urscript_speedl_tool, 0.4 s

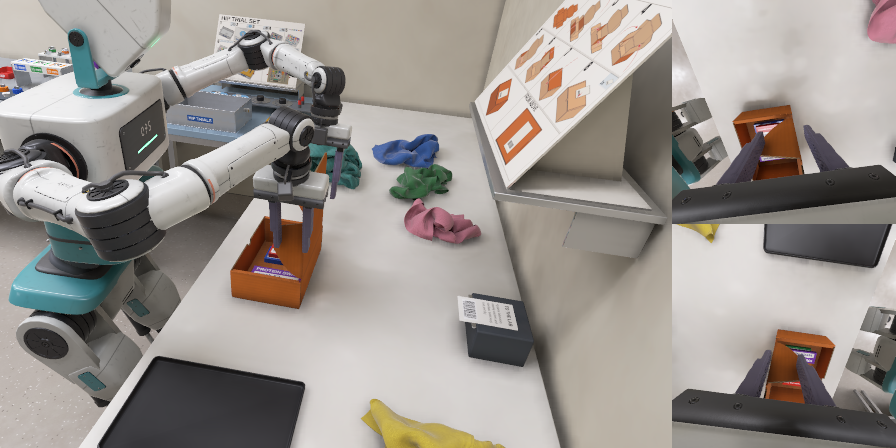R -49 520 755, 2 98 17, -98 -1 17, 47. L -8 520 985, -4 98 -17, 98 1 -18, 72. Base. Camera 695, 4 53 85, 100 -8 0

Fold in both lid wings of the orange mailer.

speedl(in_tool([-0.028, -0.004, 0.007, 0.01, -0.14, 0.00]), a=5) # right
rq_move(180) # right
speedl(in_tool([-0.030, 0.004, 0.007, 0.00, -0.14, -0.01]), a=5) # left
rq_move(179) # left
set_base([0.000, 0.000, 0.000])
